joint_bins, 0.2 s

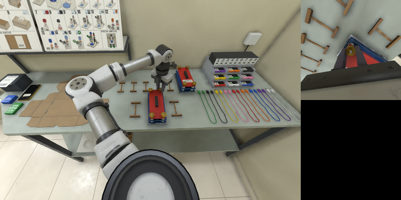R joints -45 93 85 103 86 94 162, 737 -59 86, 0 0 -100, -66 -75 0, 25. Torso joints 578. Base. Head 0 50. Camera 247 0 565, 64 0 -77, 0 -100 0

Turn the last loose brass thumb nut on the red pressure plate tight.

128 128 128 128 128 128 133 93 128 128 128 128 128 128
